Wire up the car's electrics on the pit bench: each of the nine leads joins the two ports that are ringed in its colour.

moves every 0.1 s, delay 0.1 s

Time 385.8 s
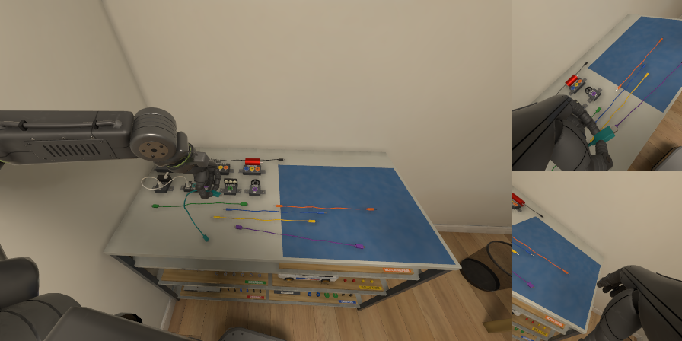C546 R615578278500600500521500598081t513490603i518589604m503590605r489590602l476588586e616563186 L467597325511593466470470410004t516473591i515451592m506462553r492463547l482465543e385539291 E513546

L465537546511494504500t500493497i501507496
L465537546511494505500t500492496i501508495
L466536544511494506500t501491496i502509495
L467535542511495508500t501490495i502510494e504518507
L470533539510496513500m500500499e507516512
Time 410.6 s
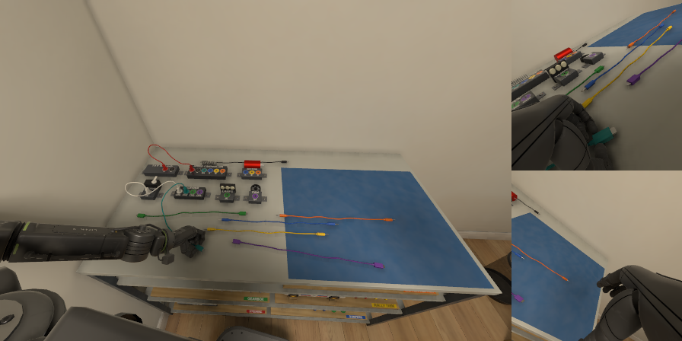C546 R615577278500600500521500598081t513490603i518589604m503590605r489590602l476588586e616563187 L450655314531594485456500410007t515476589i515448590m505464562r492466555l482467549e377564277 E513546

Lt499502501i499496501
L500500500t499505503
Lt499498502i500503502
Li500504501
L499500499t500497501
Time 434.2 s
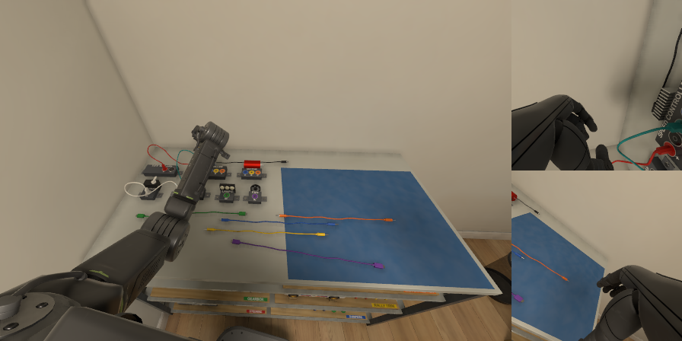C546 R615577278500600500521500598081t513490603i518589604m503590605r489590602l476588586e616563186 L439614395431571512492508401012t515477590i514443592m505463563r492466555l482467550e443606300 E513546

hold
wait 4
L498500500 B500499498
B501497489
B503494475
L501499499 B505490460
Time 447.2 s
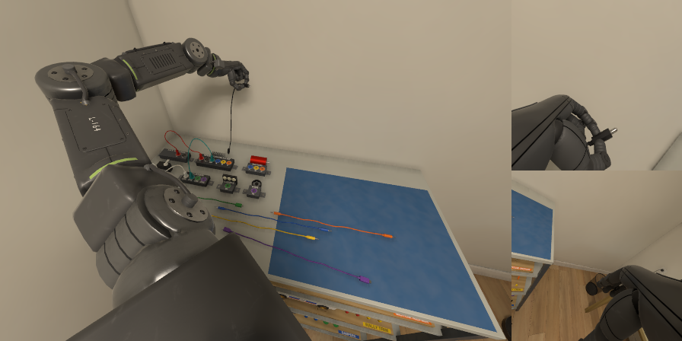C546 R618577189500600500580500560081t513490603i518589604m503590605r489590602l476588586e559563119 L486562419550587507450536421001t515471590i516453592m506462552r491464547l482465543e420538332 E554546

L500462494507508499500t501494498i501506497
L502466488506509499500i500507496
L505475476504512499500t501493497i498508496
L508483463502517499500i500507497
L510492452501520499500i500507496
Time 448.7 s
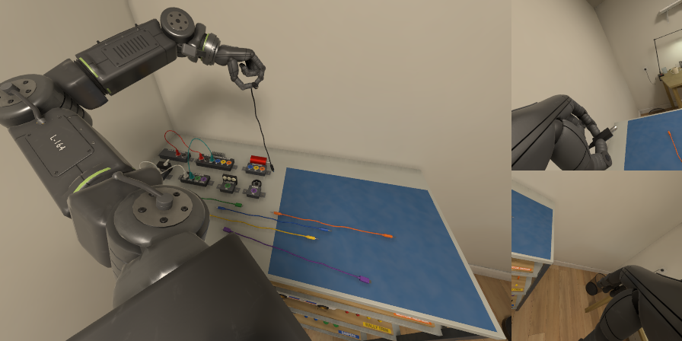C546 R618577189500600500580500560081t513490603i518589604m503590605r489590602l476588586e559563119 L497548366547585476412542479001t516471591i515454592m506462552r491464547l482465543e409541321 E554546

L514500441499522500500e499505500
L514500441499522500500
L514500441500522500500
L514499441499522500500
L514500441499522500500
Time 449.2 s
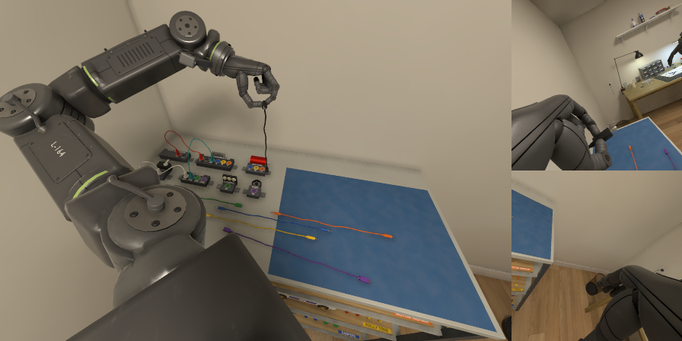C546 R618577189500600500580500560081t513490603i518589604m503590605r489590602l476588586e559563119 L503549341537585463410542507001t516471591i515454592m506462552r491464547l482465543e409543322 E554546

L514500441499522500500
L514500441499522500500
L514500441499522500500
L513500444499521500500
L509500460499515500500
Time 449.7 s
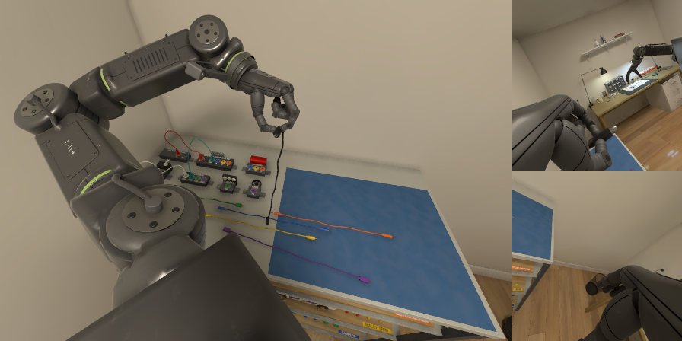C546 R618577189500600500580500560081t513490603i518589604m503590605r489590602l476588586e559563119 L509549317523585453416542535001t516471591i515454592m506462552r491464547l482465543e414545328 E554546

L505499478
hold
Lt500490495i502509494
Lt500494497i501506496
hold
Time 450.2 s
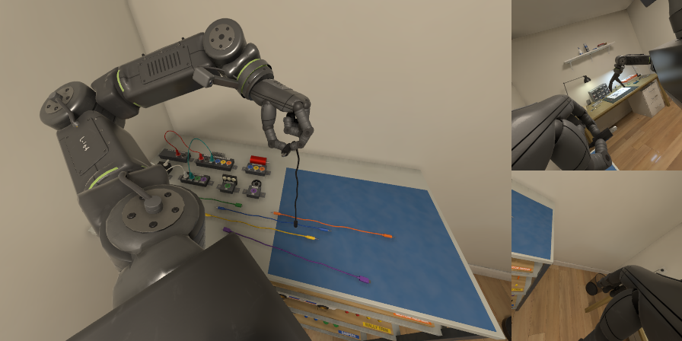C546 R618577189500600500580500560081t513490603i518589604m503590605r489590602l476588586e559563119 L511548309518585451420542543001t516471591i515454592m506462552r491464547l482465543e417546331 E554546

hold
hold
L500501500
hold
hold
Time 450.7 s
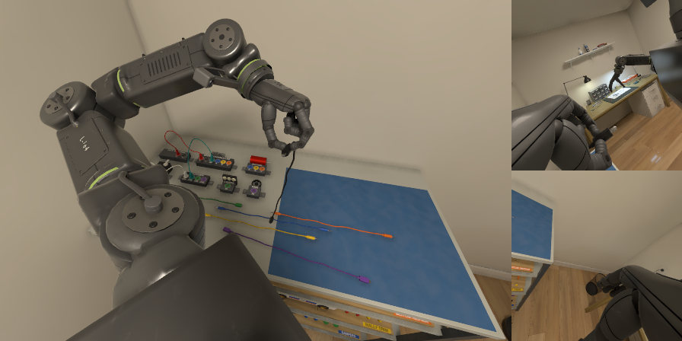C546 R618577189500600500580500560081t513490603i518589604m503590605r489590602l476588586e559563119 L511549309518585451420542543001t516472591i515453592m506462552r491464547l482465543e417546331 E554546

hold
hold
hold
hold
hold
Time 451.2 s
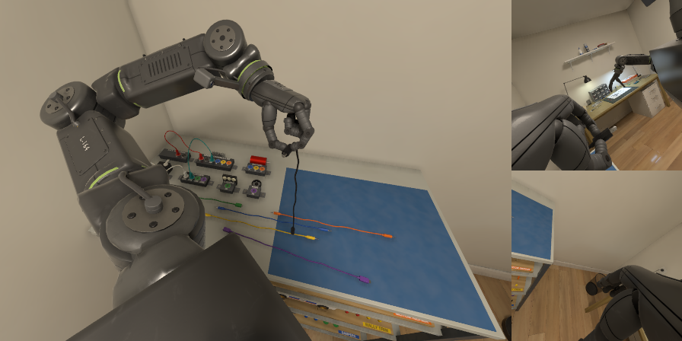C546 R618577189500600500580500560081t513490603i518589604m503590605r489590602l476588586e559563119 L511549309518585451420542543001t516472591i515453592m506462552r491464547l482465543e417546331 E554546

hold
Le502504502
Le503510504
Le504514506
Le505513506
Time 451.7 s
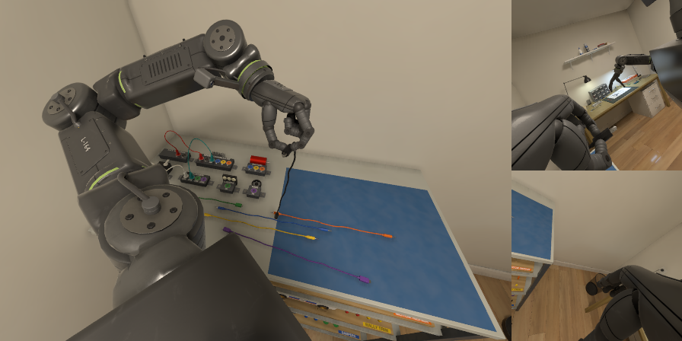C546 R618577189500600500580500560081t513490603i518589604m503590605r489590602l476588586e559563119 L511549309518585450420542543001t516472591i515453592m506462552r491464547l482465543e417548332 E554546

Re500501500 Le505513505
Re500502500 Le505512505
Re500503500 Le505512504
Re500503500 Le505512504
Re499498500 Le504511505
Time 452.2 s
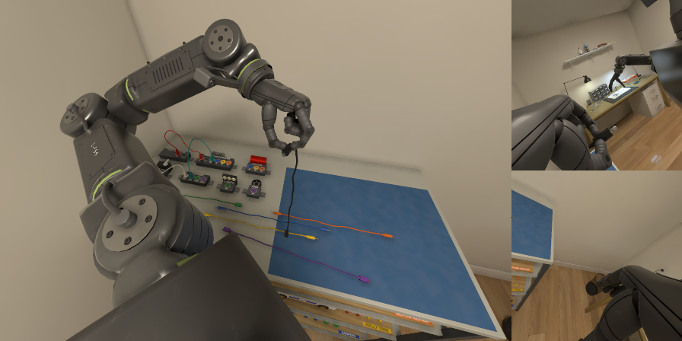C546 R618577189500600500580500560081t513490603i518589604m503590605r489590602l476588586e559563119 L511549309519585450420542543001t516472591i515453592m506462552r491464547l482465543e419554334 E554546

Le506511504
Re499497499 Le507512504
hold
Le508512504
Le508512504
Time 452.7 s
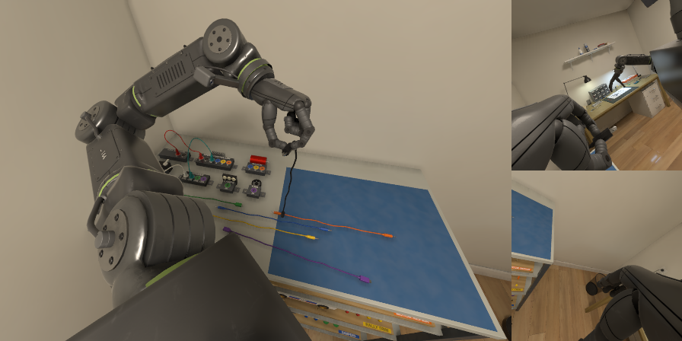C546 R618577189500600500580500560081t513490603i518589604m503590605r489590602l476588586e559563119 L511549309518585450420542543001t516472591i515453592m506462552r491464547l482465543e422558335 E554546

Le510515505
Le508515504
Le511517505
hold
hold
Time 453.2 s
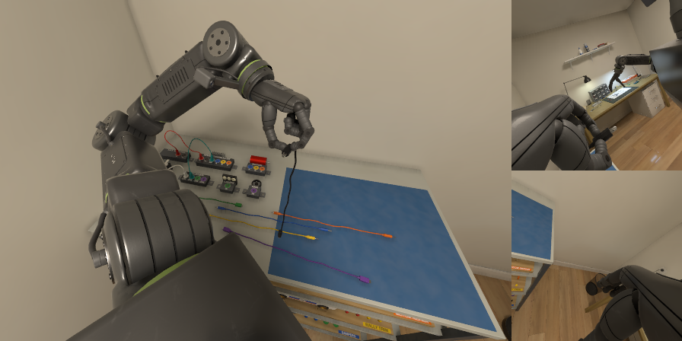C546 R618577189500600500580500560081t513490603i518589604m503590605r489590602l476588586e559563119 L511549309518585450420542543001t516472591i515453592m506462552r491464547l482465543e425565337 E554546

hold
hold
hold
hold
hold
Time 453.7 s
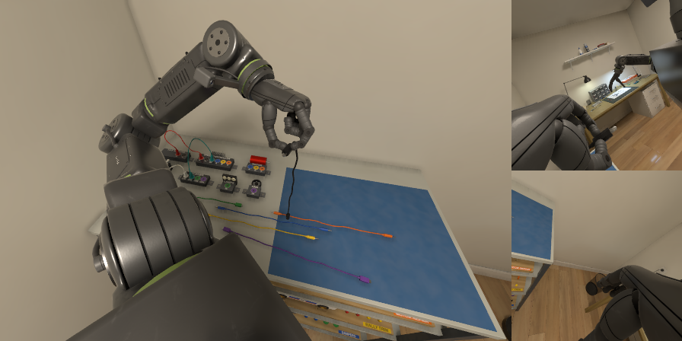C546 R618577189500600500580500560081t513490603i518589604m503590605r489590602l476588586e559563119 L511548309518585450420542543001t516472591i515453592m506462552r491464547l482465543e426565337 E554546

hold
hold
B500501503
B498503512
B497506526
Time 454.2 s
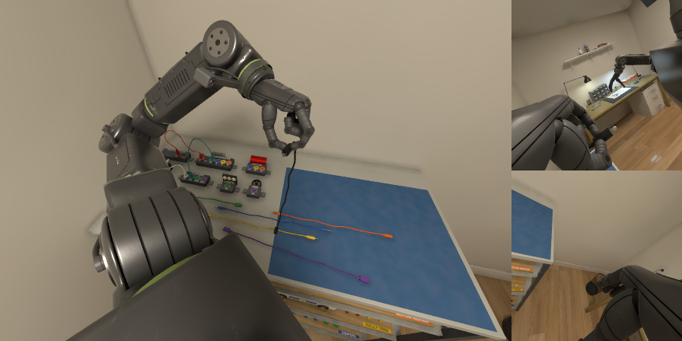C546 R618577189500600500580500560081t513490603i518589604m503590605r489590602l476588586e559563120 L511548309518585451420542543001t516472591i515453592m506462552r491464547l482465543e424565337 E554546

B495510541
B493514554
B491516563
B490517570
B490518574
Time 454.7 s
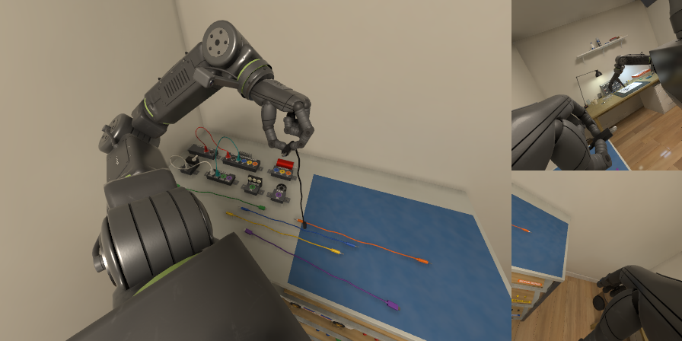C546 R617577188500600500580500560081t513490603i518589604m503590605r489590602l476588586e558563118 L511549309518585450420542543001t516472591i515453592m506462552r491464547l482465543e426565337 E554546

B490518574
B491517570
B492515564
Lt499494497 B493513555
B494511544
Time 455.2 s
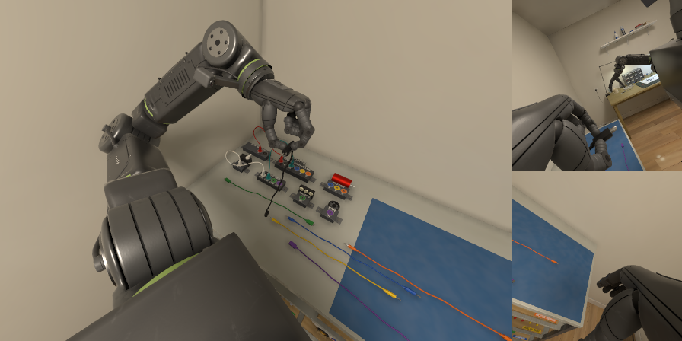C546 R618577188500600500580500560081t513490603i518589604m503590605r489590602l476588586e560563120 L511549309519585450420542543001t516472591i515453592m506462552r491464547l482465543e423565336 E554546

B496508530
B498504515
hold
hold
hold
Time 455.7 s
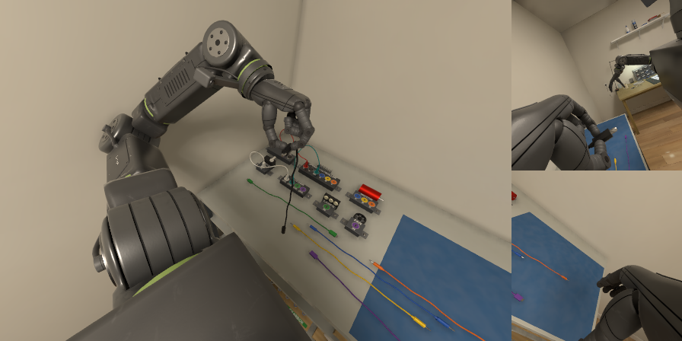C546 R618577189500600500580500560081t513490603i518589604m503590605r489590602l476588586e559563119 L511549309519585450420542543001t515472591i515453592m506462552r491464547l482465543e426565337 E554546

hold
hold
hold
hold
hold
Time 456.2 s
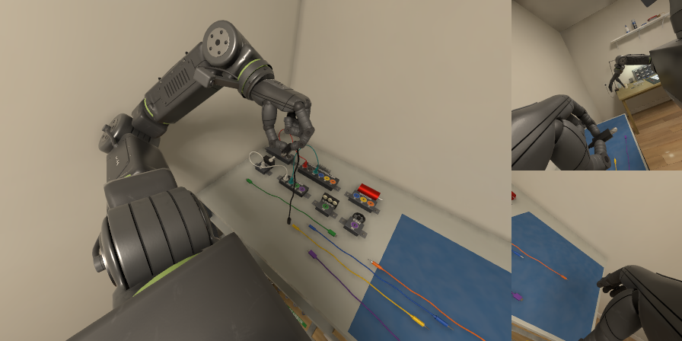C546 R618577189500600500580500560081t513490603i518589604m503590605r489590602l476588586e559563119 L511549309518585450420542543001t515472591i515453592m506462552r491464547l482465543e426565337 E554546

hold
E498500
E482500
E453500
E419500
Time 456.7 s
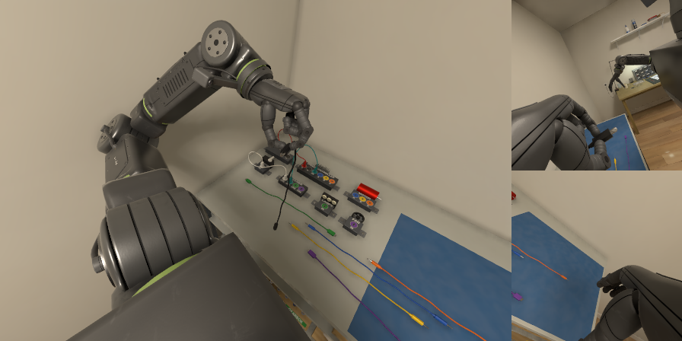C546 R619577193500600500578500562081t513490603i518589604m503590605r489590602l476588586e563563121 L508548309520585451419542540001t515472591i515453592m506462552r491464547l482465543e422565335 E552546

E392500
E382500
E390500
E416500
hold
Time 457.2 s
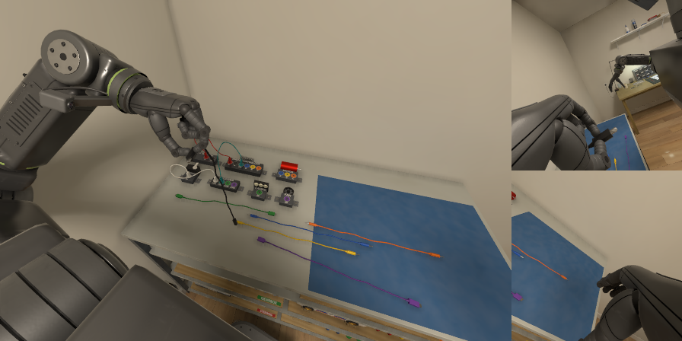C546 R619577267500600500531500595081t513490603i518589604m503590605r489590602l476588586e611563176 L462548302544585470410542488001t515472591i515453592m506462552r491464547l482465543e376565276 E518546

hold
hold
hold
hold
hold
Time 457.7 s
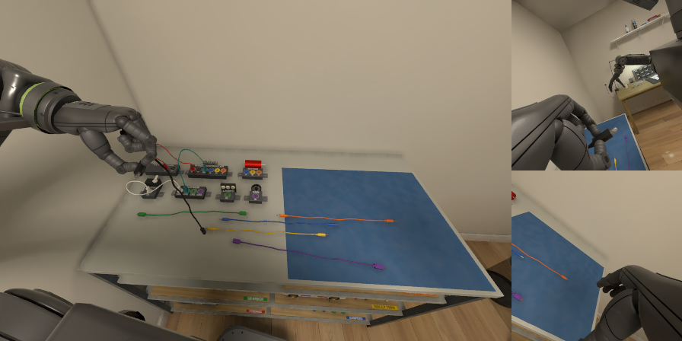C546 R616577276500600500523500597081t513490603i518589604m503590605r489590602l476588586e615563185 L457548299546585474411542481001t515472591i515453592m506462552r491464547l482465543e373565266 E514546

hold
hold
hold
hold
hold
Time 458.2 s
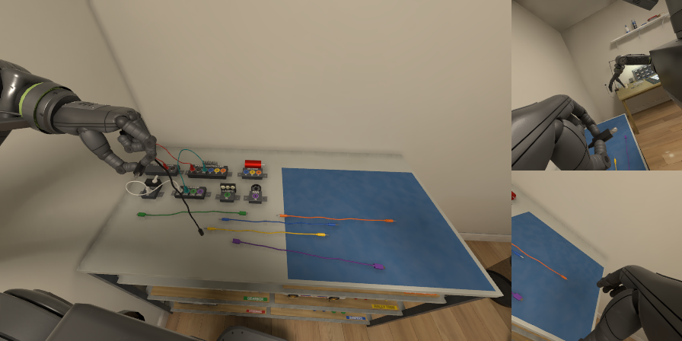C546 R616577276500600500523500597081t513490603i518589604m503590605r489590602l476588586e615563185 L456548299546585474411542481001t515472591i515453592m506462552r491464547l482465543e373565266 E513546

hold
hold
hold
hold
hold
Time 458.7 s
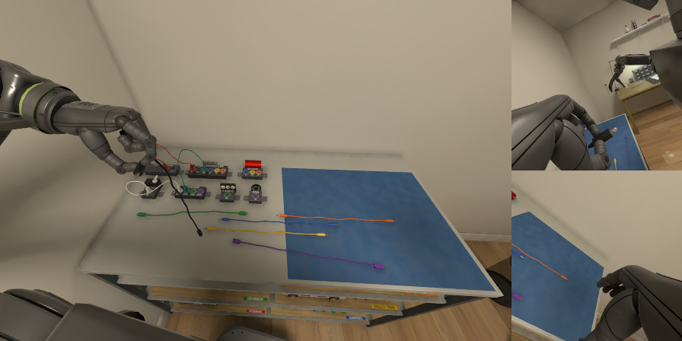C546 R616577276500600500523500597081t513490603i518589604m503590605r489590602l476588586e615563185 L456548299546585474411542481001t515472591i515453592m506462552r491464547l482465543e373565266 E513546

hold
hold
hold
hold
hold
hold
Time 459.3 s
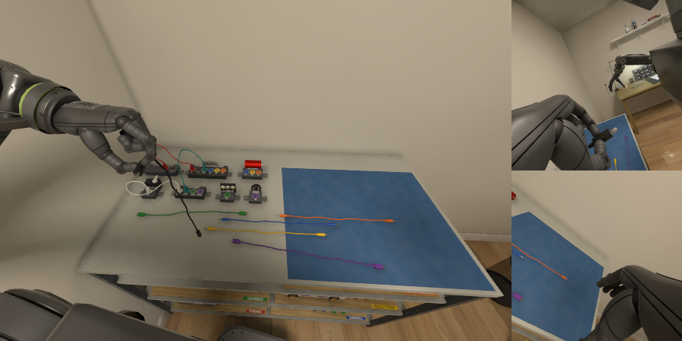C546 R616577276500600500523500597081t513490603i518589604m503590605r489590602l476588586e615563185 L456548299546585474411542481001t515472591i515453592m506462552r491464547l482465543e373565266 E513546

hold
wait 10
L499514500e499508493
L498529500t501493497e499514486
L498541501e498516479
L497544501i501507496e498512477
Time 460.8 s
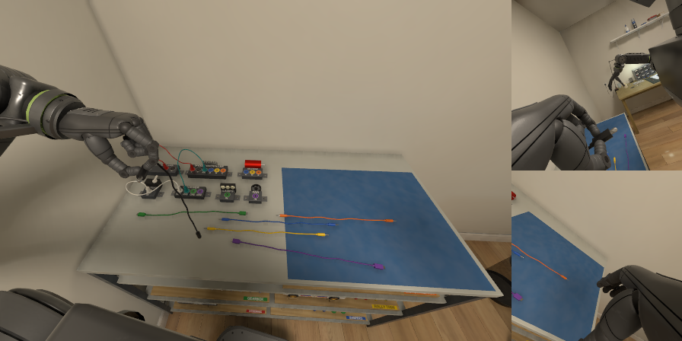C546 R616577276500600500523500597081t513490603i518589604m503590605r489590602l476588586e615563185 L456556300546585474411542481001t515472591i515453592m506462552r491464547l482465543e373568263 E513546

L497544502t502491496i502508495e498507478
L496543505501499501500t501490495i502510494e497500480
L495540514501497502500t501489494i502511493e496490488
L494536525501494504500t501488494i501512492e496481498
L492531539501491506500t501486493i501513491
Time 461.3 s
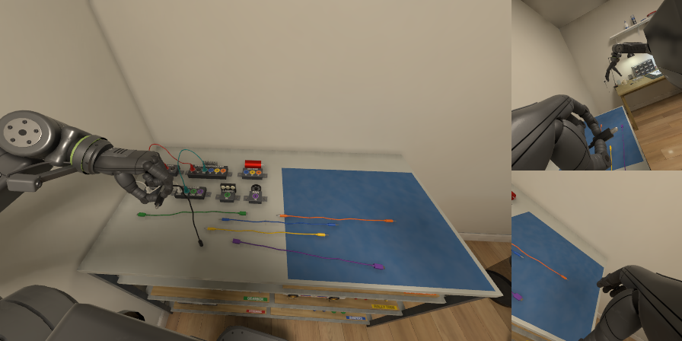C546 R616577276500600500523500597081t513490603i518589604m503590605r489590602l476588586e615563185 L455573303546585475411542480001t515471590i517454592m506462552r491464547l482465543e372567256 E513546

L490528550501488507500t502486493
L489526557500487508500
L488525560500486508500
L488524561501486508500
L488523561501486508500
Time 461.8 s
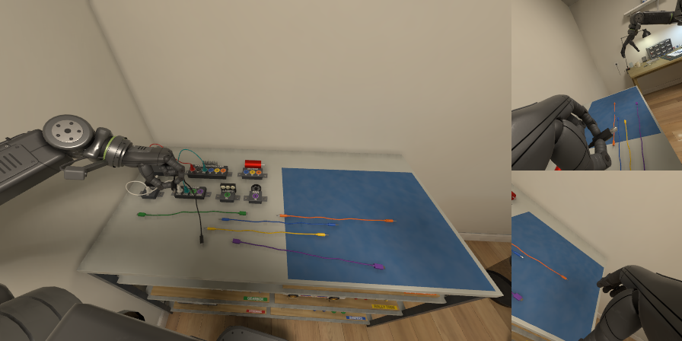C546 R616577276500600500523500597081t513490603i518589604m503590605r489590602l476588586e615563185 L451585325541589481412533465001t516471591i516454592m506462552r491464547l482465543e372556267 E513546

L488523561501486508500
Re499500500 L488523561501485509500e515483537
L489523560501485509500e516490536
L490523556501486509500e517494534
L490522548504486510500e515494527
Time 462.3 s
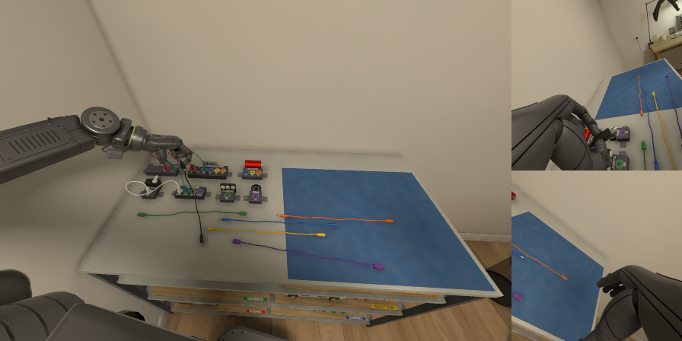C546 R616577276500600500523500597081t513490603i518589604m503590605r489590602l476588586e615563185 L445596351533594489418522448001t516471591i516454592m506462552r491464547l482465543e378549282 E513546

L491520539507487513500
L491519530509487516500
L492518524510488518500e507497511
L493518521511488518500e506499509
L493518520511488518500e506500509
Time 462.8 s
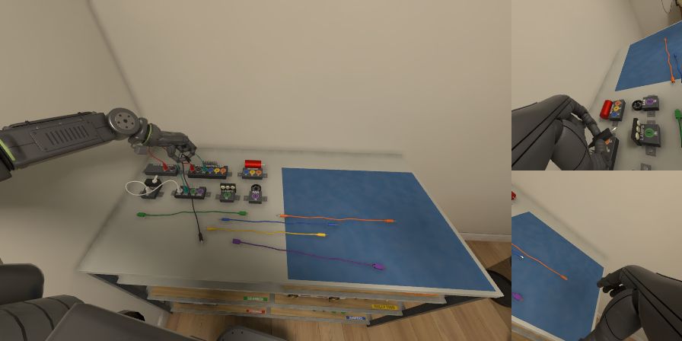C546 R616577276500600500523500597081t513490603i518589604m503590605r489590602l476588586e615563185 L440606367511599504425510434001t516471591i516454592m506462552r491464547l482465543e382547289 E513546

L494518520511488518500e508502512
L494519520511488518500
L494519520511488518500
L494518520511488518500
L494519520511488518500
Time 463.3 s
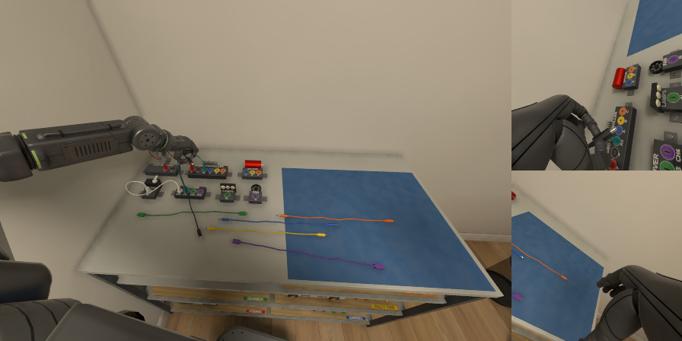C546 R616577276500600500523500597081t513490603i518589604m503590605r489590602l476588586e615563184 L437616376483597517436502424001t516471591i516454592m506462552r491464547l482465543e387548295 E513546

L493519521511488519500
L493519521511488518500
L493519521512488518500
L493519521512488518500
L493520521512488518500
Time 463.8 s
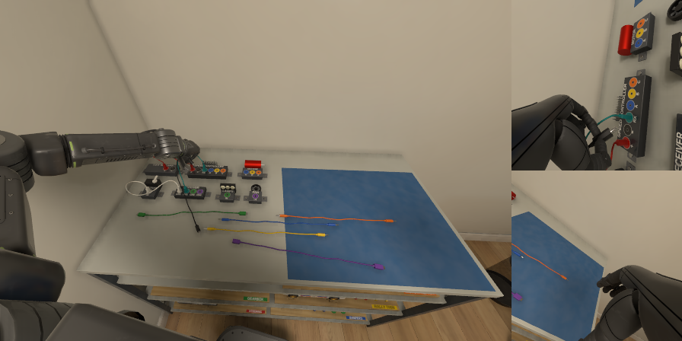C546 R616577276500600500523500597081t513490603i518589604m503590605r489590602l476588586e615563184 L433624384457587525448498415001t516471591i516454592m506462552r491464547l482465543e396552304 E513546

L494521521511489518500
L496522520510490516500
L497523519507493511500
L498523518
L499521517e524514512
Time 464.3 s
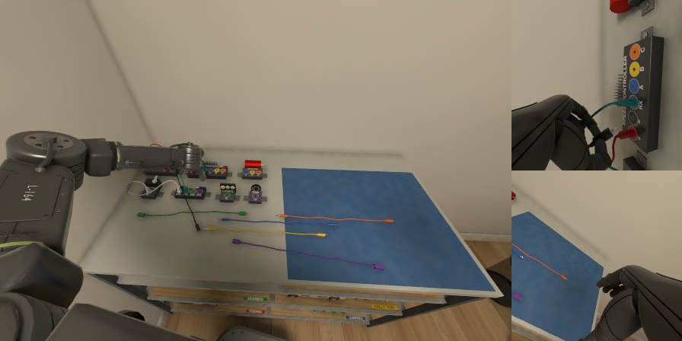C546 R616577276500600500523500597081t513490603i518589604m503590605r489590602l476588586e615563184 L430633393436572527460499408001t516471591i516454592m506462552r491464547l482465543e408560312 E513546

L500517516
L501510512
L500504506t500488494i502512493
Lt500492496i501508496
Lt500493497i501507496
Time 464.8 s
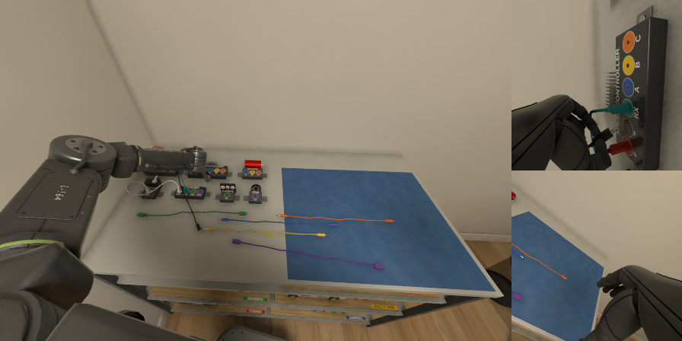C546 R616577276500600500523500597081t513490603i518589604m503590605r489590602l476588586e615563184 L430639398435571527461500408001t515471591i516454592m506462552r491464547l482465543e413563315 E513546

hold
hold
hold
hold
hold
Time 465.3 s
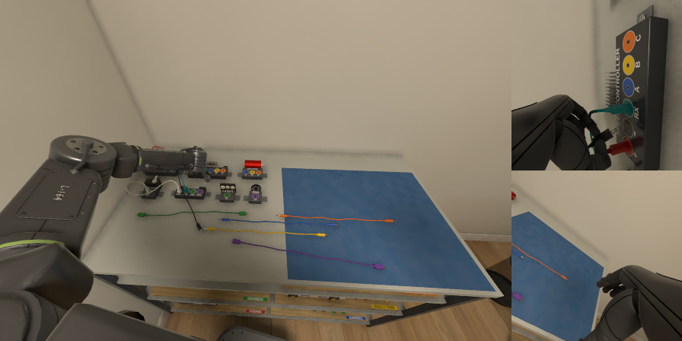C546 R616577276500600500523500597081t513490603i518589604m503590605r489590602l476588586e615563184 L430639398435571528461500408001t515472591i515453592m506462552r491464547l482465543e413563315 E513546

hold
hold
hold
hold
hold
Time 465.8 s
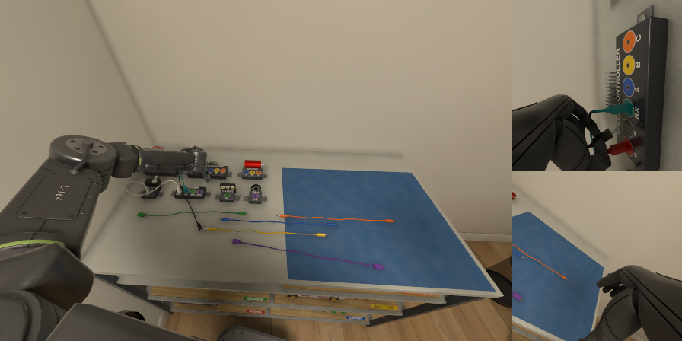C546 R616577276500600500523500597081t513490603i518589604m503590605r489590602l476588586e615563184 L430639398435571528461500408001t515472591i515453592m506462552r491464547l482465543e413563315 E513546

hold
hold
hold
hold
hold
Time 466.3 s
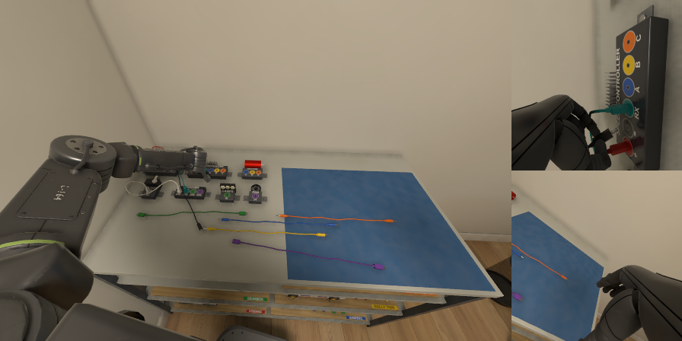C546 R616577276500600500523500597081t513490603i518589604m503590605r489590602l476588586e615563184 L430639398435571528461500408001t515472591i515453592m506462552r491464547l482465543e413563315 E513546

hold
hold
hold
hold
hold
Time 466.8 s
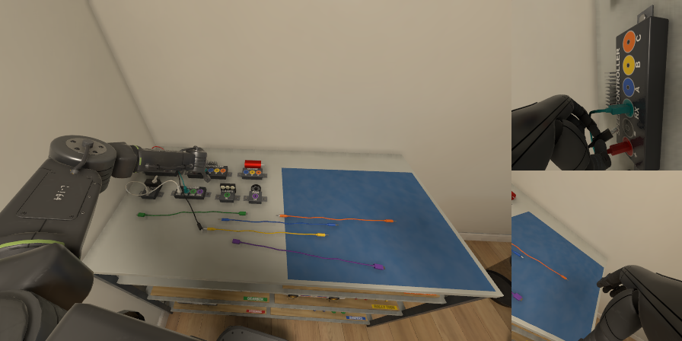C546 R616577276500600500523500597081t513490603i518589604m503590605r489590602l476588586e615563184 L430639398435571528461500408001t515472591i515453592m506462552r491464547l482465543e413563315 E513546

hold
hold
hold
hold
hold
